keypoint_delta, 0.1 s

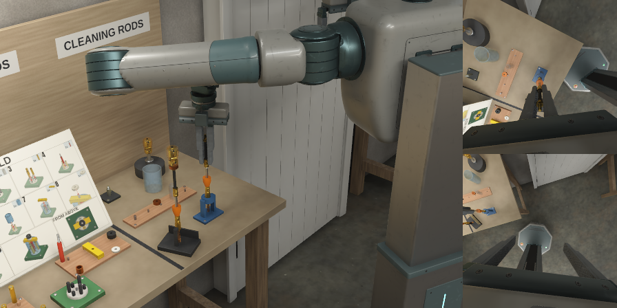R 299 576 1614, 0 100 0, 92 0 40, 128. L -85 839 1488, 0 100 -1, 99 0 -16, 12. Base. Camera 1032, -1 48 87, 100 2 0

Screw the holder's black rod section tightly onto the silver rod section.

R500500500 L500500500487500485513500516 B500500500
